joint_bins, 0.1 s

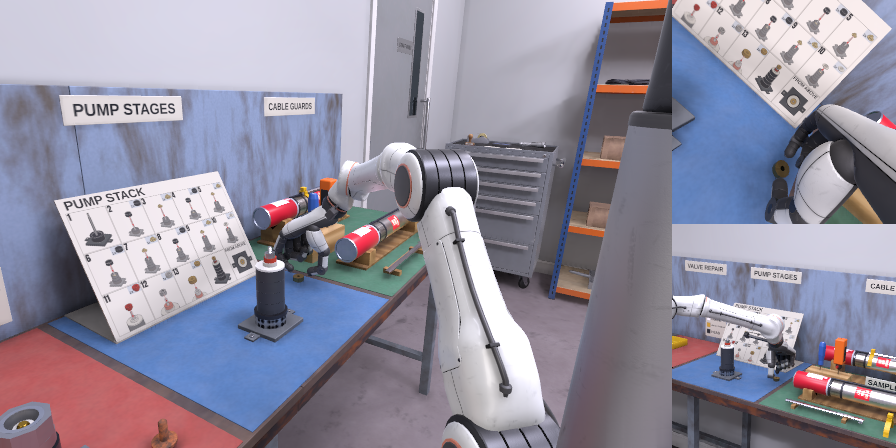R joints 25 35 71 18 66 -89, 747 -186 826, 0 0 -100, 87 50 0, 22, tips 24 36 155, 24 97 157, 9 62 106, -14 57 94, -30 55 84. Torso joints 307. Camera -103 382 1281, 75 -60 -30, -62 -79 3

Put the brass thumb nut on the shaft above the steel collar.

128 128 128 128 128 128 41 128 128 128 128 128 128 128 128 128 128 128 128 128 128 128 128
